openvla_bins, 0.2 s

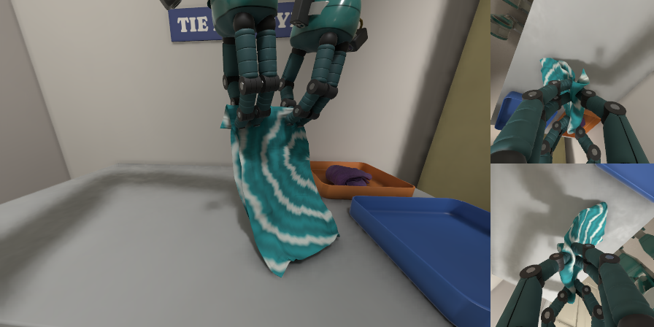R 77 -77 254, -20 90 39, 44 43 -79, 0, tips 0 -10 147, 12 6 148, -12 7 148. L 1 -66 219, 5 87 49, -44 -42 80, 0, tips 0 11 146, 12 -7 147, -12 -6 147. Base. Head 6 17. Camera 207, 0 -96 -29

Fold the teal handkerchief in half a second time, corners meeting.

120 132 147 129 128 128 0 128 128 128 128 128 128 128 128 128 120 132 147 129 126 128 0 128 128 128 128 128 128 128 128 128 128 128 128 128 128
